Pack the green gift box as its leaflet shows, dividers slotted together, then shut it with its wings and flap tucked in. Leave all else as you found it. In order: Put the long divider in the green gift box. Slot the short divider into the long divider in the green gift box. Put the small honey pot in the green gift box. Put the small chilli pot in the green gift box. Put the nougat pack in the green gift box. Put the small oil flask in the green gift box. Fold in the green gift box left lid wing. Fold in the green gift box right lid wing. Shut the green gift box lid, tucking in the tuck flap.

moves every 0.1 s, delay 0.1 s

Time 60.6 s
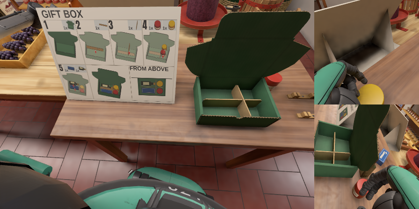C559 R621577322490598485417500555017t515531624i524563625m506563625r490540566l478539560e620537242 L431603390545586477455500411042t515492625i515414626m506456574r490460566l479461560e400541299 E517551

L500501499
Lt500497500i500504500
Lt500497500i500504500
Lt500497500i500504500
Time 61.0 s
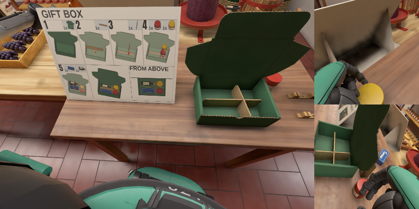C559 R621577322490598485417500555017t515531624i524563625m506563625r490540566l478539560e620537242 L431603389545586477455500411036t515489625i515418626m506456574r490460566l479461560e400541299 E517551

Lt500497500i500505500
Lt500497500i500505500
L500499500t500496500i500500499
L500497500t500497499i500504499
L500493502t501489498i501513498m500500498r500500498l500500498
